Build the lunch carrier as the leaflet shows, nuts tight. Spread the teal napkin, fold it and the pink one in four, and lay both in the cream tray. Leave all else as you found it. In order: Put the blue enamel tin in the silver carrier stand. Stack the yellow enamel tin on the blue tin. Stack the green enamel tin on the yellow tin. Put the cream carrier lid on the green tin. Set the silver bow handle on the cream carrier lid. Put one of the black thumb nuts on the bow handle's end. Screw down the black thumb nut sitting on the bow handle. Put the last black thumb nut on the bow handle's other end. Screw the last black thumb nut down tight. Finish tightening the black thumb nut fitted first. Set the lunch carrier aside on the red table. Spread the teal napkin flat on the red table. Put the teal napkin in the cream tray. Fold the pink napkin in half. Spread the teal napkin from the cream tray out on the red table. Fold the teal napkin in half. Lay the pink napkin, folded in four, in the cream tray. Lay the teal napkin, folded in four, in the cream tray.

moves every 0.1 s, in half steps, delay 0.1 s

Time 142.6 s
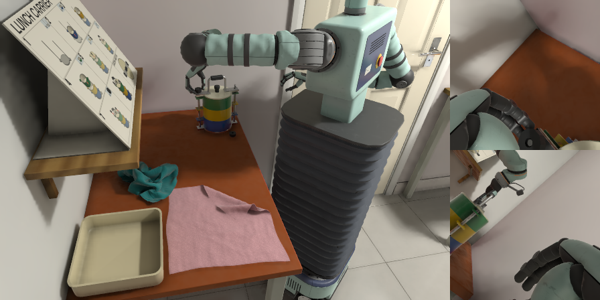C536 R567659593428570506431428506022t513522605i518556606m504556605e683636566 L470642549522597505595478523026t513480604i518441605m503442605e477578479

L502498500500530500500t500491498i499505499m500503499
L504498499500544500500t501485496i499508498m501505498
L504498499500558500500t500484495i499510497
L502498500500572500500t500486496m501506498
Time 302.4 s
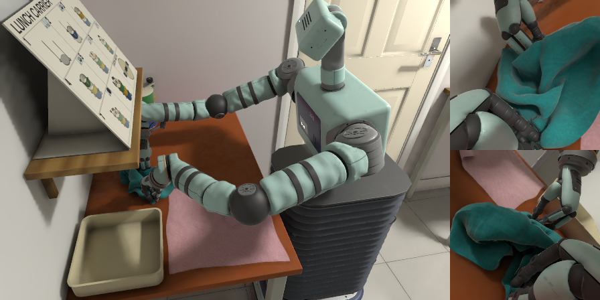C536 R428686475500600500511500401002t512531606i518548606m503544606e490647523 L440686440500600500585500448000t513470605i518457606m504458606e511628377

Rt501512497 Lt500491497i499506498m500502498
hold
hold
hold
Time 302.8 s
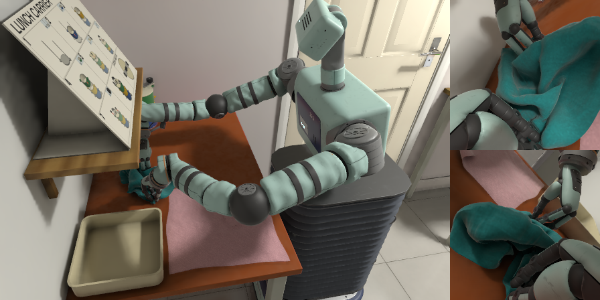C536 R428686475500600500511500401000t512533606i518546605m503545605e490647523 L440686440500600500585500448000t512471605i518458605m503459605e511628377

hold
R504494501499500506500 L504494499499500504500
R510482501498500512500 L508480501497500510500e502486488
R516466502496500519500 L514464502498500516500e506478481
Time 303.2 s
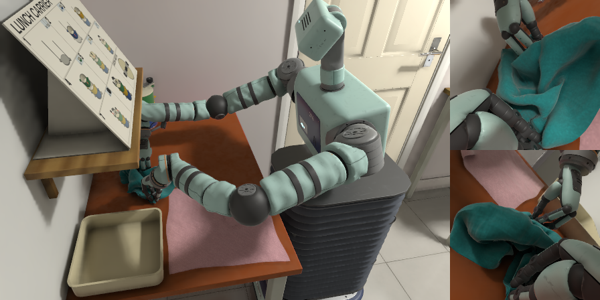C536 R428685475497600499512500401000t512535605i518546605m503545605e491648524 L440686440498600499585501448000t512470605i518459605m503459605e512628376

R521456503497500521500i499496499 L521452503498500518500
R519460504496500517500 L519458504498500516500
R512474502498500512500 L512472502497500510500
R506486501 L504486499499500506500
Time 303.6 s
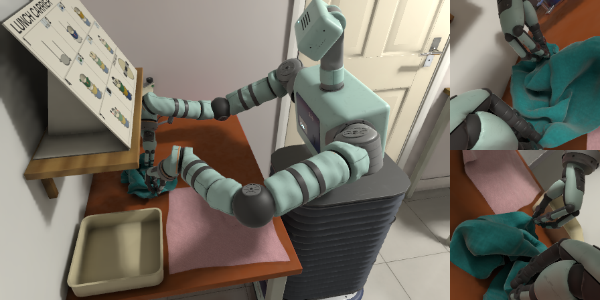C536 R431678476485599497511499401000t512536605i518546605m503545605e494654531 L443678440486599498585510448000t512470605i518459605m503458605e513623371

L500496500500500502500
L502500500
hold
hold
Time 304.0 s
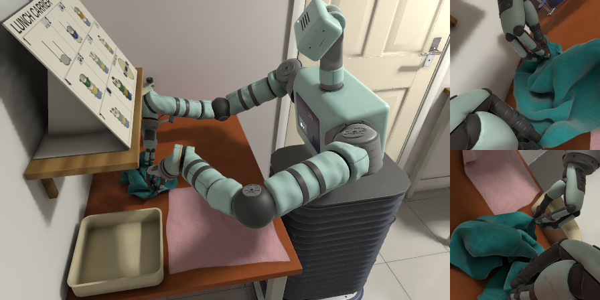C536 R431677476482598497511499401000t512536605i518546605m503545605e495655532 L443677440484599497584512448000t512470605i518459605m503458605e514623371

hold
hold
R502498502 L504500499
hold
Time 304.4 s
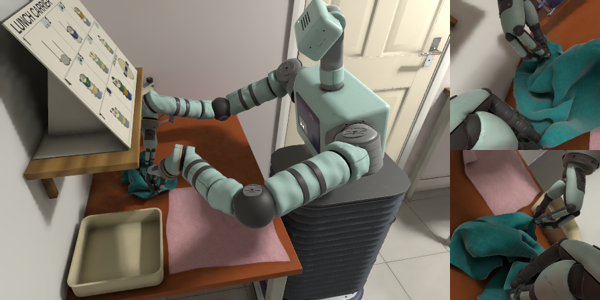C536 R431677476482598497511499401000t512536605i518546605m503545605e495655532 L443677440484599497584512448000t512470605i518459605m503458605e514623371

hold
L502496500
hold
R495500495500500502500
R480504488499500504500
R467506482499500504500
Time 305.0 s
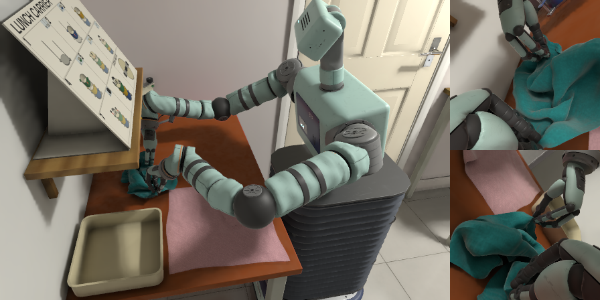C536 R431677475482598497512499401000t512536605i518546605m503545605e495655532 L443677440484599497584512448000t512470605i518459605m503458605e514623371

R461508477499500504500
R463508479499500506500
R469506482
R480504488501502504500
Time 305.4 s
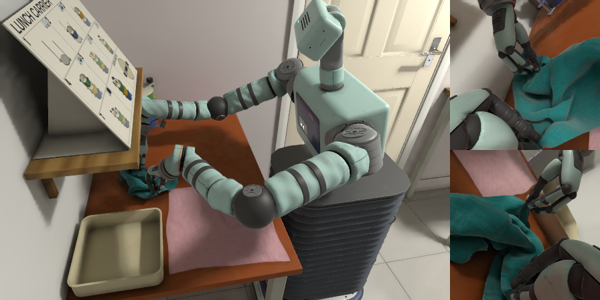C536 R422680471479598496512498401000t512536605i518546605m503545605e492650524 L443677440484599497584512448000t512470605i518459605m503458605e514623371

R493500495
R502496498500500502500
hold
hold
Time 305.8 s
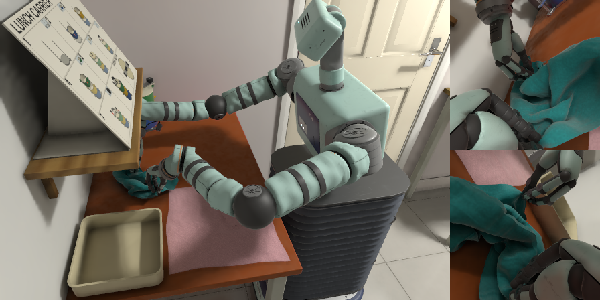C536 R419680469477597496511499401000t512536605i518546605m503545605e490647521 L443677440484599497584512448000t512470605i518459605m503458605e514623371

hold
R502496502t501503499i500500499m500501500
Rt501490500i500510500m500511500
Rt501479499i500518500m500514500
R504496501t501477499i500518500m500518500
Rm500513500
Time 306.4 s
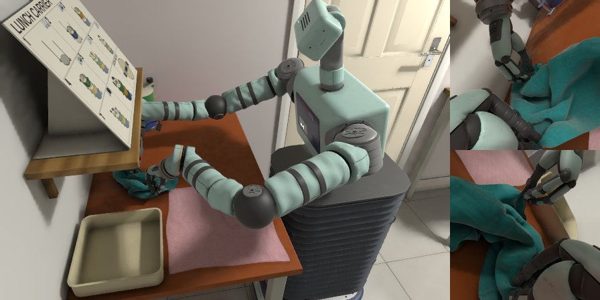C536 R419680469477597496512499401011t513530605i518554605m503553605e490647521 L443677440484599497584512448000t512470605i518459605m503458605e514623371

hold
Rt500497500
hold
hold
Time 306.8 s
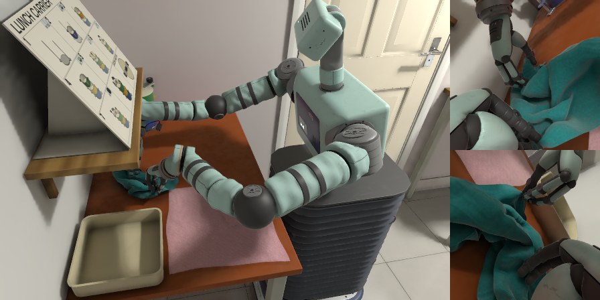C536 R419680469477597496512499401040t513513604i518565605m503566605e490647521 L443677440484599497584512448000t512470605i518459605m503458605e514623371

hold
hold
R504494499
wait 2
R504494501
hold
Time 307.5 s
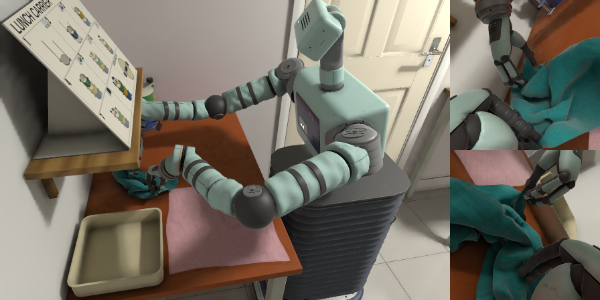C536 R419680469477597496512499401040t513513605i518566605m503566605e490647521 L443677440484599497584512448000t512470605i518459605m503458605e514623371

hold
hold
R504488501499500506500
R506480501498500512500
R515476508498500512500
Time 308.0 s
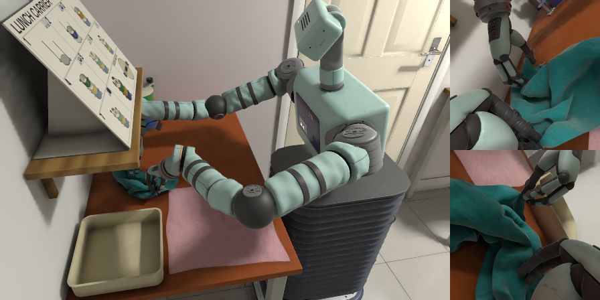C536 R419679469476597496512498401040t513513605i518566605m503566605e491648522 L443677440484599497584512448000t512470605i518459605m503458605e514623371

R526476517499498506500
R540484527501496496500
R548494532502496488500
R544500531502496486500
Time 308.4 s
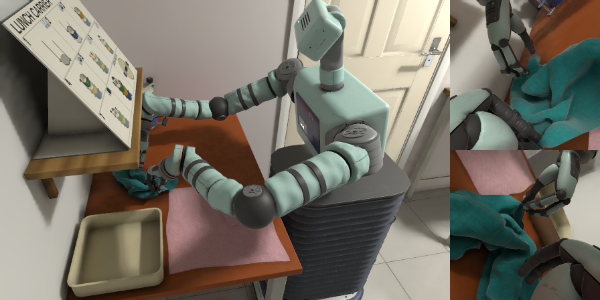C536 R424675473471596495513499401040t513513605i518566605m503566605e493653529 L443677440484599497584512448000t512470605i518459605m503458605e514623371

R536500526502496486500
R522498515503498490500
hold
hold
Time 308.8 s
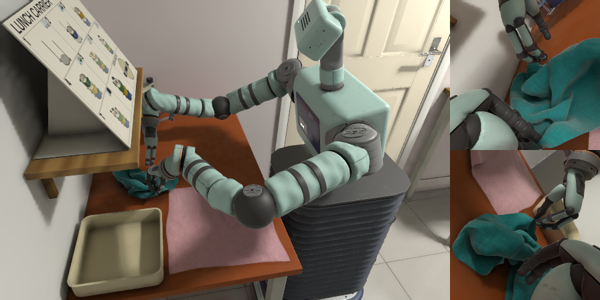C536 R431676478480598496515499401040t513513605i518566605m503566605e495655534 L443677440484599497584512448000t512470605i518459605m503458605e514623371

hold
hold
R514496518500504500500
R525494539500506498500
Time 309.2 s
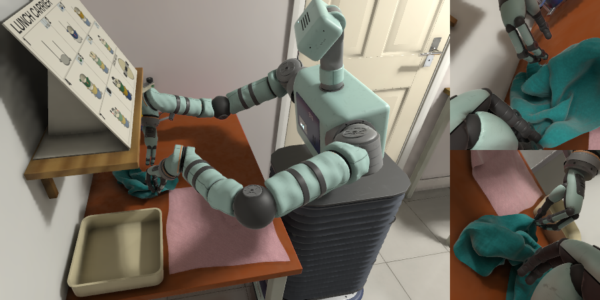C536 R432676478481598496515499401040t513513605i518566605m503566605e495655534 L443677440484599497584512448000t512470605i518459605m503458605e514623371

R538490562498510498500e527526551
R550488578496512497500 L504494501
R559486585489514495500 L513484508501502504500
R563482587485516492500 L527472519501504506500
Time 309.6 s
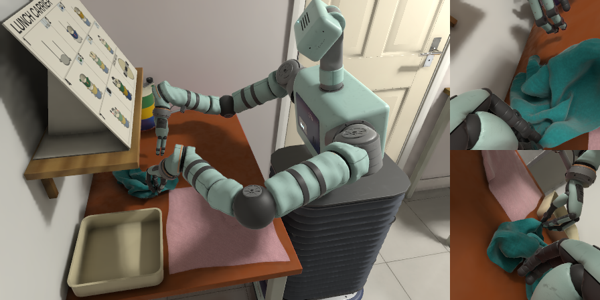C536 R441674493482598495506496400040t513513605i518566605m503566605e501660547 L443676440484599497584512447000t512470605i518459605m503458605e514623371

R571478584479516491500 L540458527501506510500
R575476581473516491500e580524572 L547446534502510514500
R575476581470516490500e586526562 L547438538502510514500
R573478579470518490500 L545434539502508512500
